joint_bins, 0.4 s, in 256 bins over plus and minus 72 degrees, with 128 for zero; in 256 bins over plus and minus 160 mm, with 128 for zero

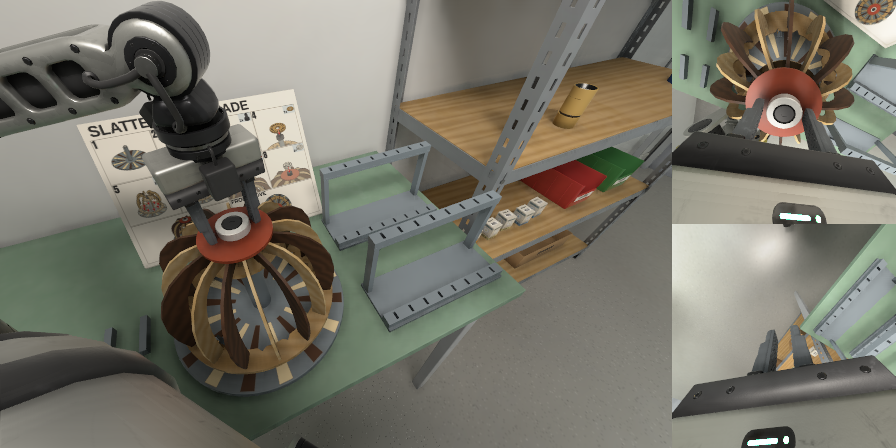R joints 115 54 -102 106 -74 94 -136, 420 -240 273, 0 0 -100, -13 99 0, 20. L joints 85 79 -70 137 -80 101 123, 291 281 227, 0 0 -100, 91 -42 0, 55. Torso joints 426. Base. Head 26 46. Camera 113 35 500, 63 30 -72, 43 -90 0

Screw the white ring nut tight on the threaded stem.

128 128 128 128 128 128 128 45 127 128 129 128 128 128 185 126 128 128 128 128 128 128
